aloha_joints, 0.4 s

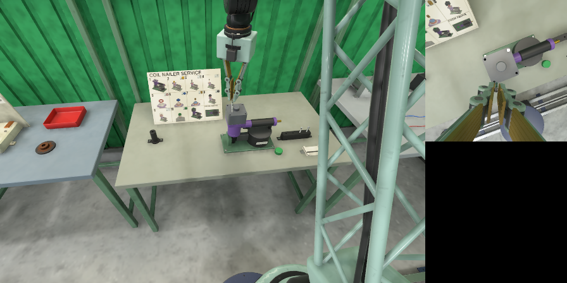R joints -2 28 105 -1 47 -147, 745 24 343, 0 -1 -100, -50 -86 1, 7. Torso joints 146. Camera 58 200 815, 67 -9 -73, -13 -99 0
[-0.039, 0.484, 1.836, -0.018, 0.826, -2.564, 0.04, 0.146]

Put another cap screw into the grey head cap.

[-0.036, 0.491, 1.845, 0.004, 0.807, -2.626, 0.00, 0.146]
